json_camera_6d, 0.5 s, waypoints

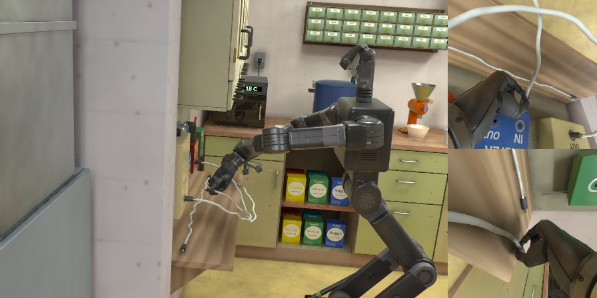R 26 121 2597, 1 54 84, -100 -8 6, 5, tips 14 32 124, 16 60 125, 7 45 62, -10 43 56, -22 42 51. L -45 161 2017, -57 35 -74, 27 -78 -57, 5, tips 16 -34 123, 15 -61 125, 7 -45 63, -10 -43 56, -22 -42 51. Base. Camera 794, 6 -97 -25
{"right": {"position": [0.026, 0.121, 2.597], "rotation": [-0.098, 0.839, -0.536, -0.995, -0.080, 0.058], "gripper": 0.005, "thumb": [0.014, 0.032, 0.124], "index": [0.016, 0.060, 0.125], "middle": [0.007, 0.045, 0.062], "ring": [-0.010, 0.043, 0.056], "little": [-0.022, 0.042, 0.051]}, "left": {"position": [-0.045, 0.161, 2.017], "rotation": [0.775, 0.528, -0.348, 0.272, -0.776, -0.570], "gripper": 0.005, "thumb": [0.016, -0.034, 0.123], "index": [0.015, -0.061, 0.125], "middle": [0.007, -0.045, 0.063], "ring": [-0.010, -0.043, 0.056], "little": [-0.022, -0.042, 0.051]}, "base": [0.000, 0.000, 0.000]}

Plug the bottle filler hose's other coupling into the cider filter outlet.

{"right": {"position": [0.026, 0.121, 2.597], "rotation": [-0.099, 0.839, -0.535, -0.995, -0.080, 0.059], "gripper": 0.000, "thumb": [0.016, 0.048, 0.119], "index": [0.018, 0.046, 0.120], "middle": [0.007, 0.045, 0.062], "ring": [-0.011, 0.044, 0.055], "little": [-0.022, 0.042, 0.051]}, "left": {"position": [-0.044, 0.136, 2.050], "rotation": [0.722, 0.365, -0.587, 0.082, -0.889, -0.451], "gripper": 0.000, "thumb": [0.016, -0.045, 0.119], "index": [0.017, -0.048, 0.121], "middle": [0.007, -0.045, 0.063], "ring": [-0.010, -0.043, 0.056], "little": [-0.022, -0.042, 0.051]}, "base": [0.000, 0.000, 0.000]}
